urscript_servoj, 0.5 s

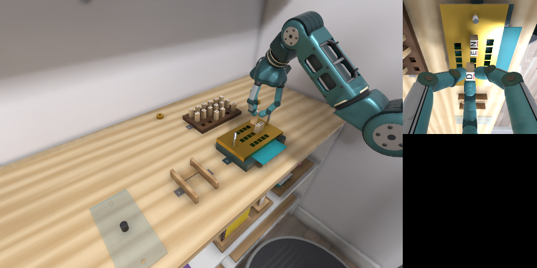R joints -6 2 123 -13 -91 -149, 422 37 930, 0 15 -99, -90 42 7, 10, tips 0 -14 152, 14 8 152, -9 5 151. Torso joints 744. Base. Camera 95 487 1261, 62 -47 -63, -58 -81 2
servoj([-0.1131, 0.0390, 2.1517, -0.2197, -1.5843, -2.6081])
rq_move(238)
set_thumb([0.000, -0.014, 0.152])
set_index([0.014, 0.008, 0.152])
set_middle([-0.009, 0.005, 0.151])
set_torso([0.744])
set_base([0.000, 0.000, 0.0000])

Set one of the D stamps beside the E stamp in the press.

servoj([-0.1061, 0.0215, 2.1719, -0.2150, -1.5939, -2.6172])
rq_move(255)
set_thumb([0.000, -0.011, 0.151])
set_index([0.010, 0.004, 0.150])
set_middle([-0.008, 0.004, 0.151])
set_base([0.000, 0.000, -0.0002])
